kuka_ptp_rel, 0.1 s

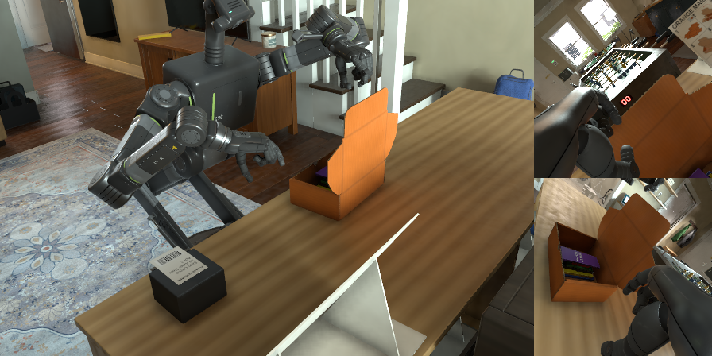R joints 65 58 -22 105 101 -75 -23, 522 -241 173, 17 29 -94, 49 80 34, 49, tips 15 3 125, 15 90 125, 6 43 74, -9 40 66, -21 39 59. L joints 126 31 -79 101 65 -76 59, 590 41 311, 34 -10 -93, -90 24 -36, 19, tips 17 -23 107, 17 -69 108, 6 -44 74, -10 -40 66, -22 -39 59. Torso joints 142. Base. Camera 1283 -982 728, -63 61 -48, 72 69 -6

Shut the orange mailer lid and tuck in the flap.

R: PTP_REL {A1 0.28, A2 0.03, A3 0.06, A4 0.08, A5 0.06, A6 -0.14, A7 0.18}
R: GRIP(48.3)
L: PTP_REL {A1 1.56, A2 -4.97, A3 -1.47, A4 -7.05, A5 -0.13, A6 -3.26, A7 1.92}
L: GRIP(13.9)
SET_torso({t1 -1.2})
